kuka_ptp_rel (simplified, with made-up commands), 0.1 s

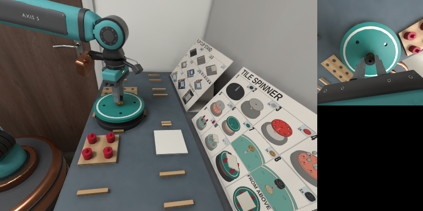R joints 27 4 95 0 81 -167, 634 -287 105, 0 0 -100, -64 -77 0, 27. Base. Camera 526 -763 422, 42 69 -59, 88 -46 7

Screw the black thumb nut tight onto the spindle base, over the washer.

PTP_REL {A1 0.04, A2 0.01, A3 0.18, A4 0.00, A5 -0.19, A6 -0.04}
GRIP(23.4)
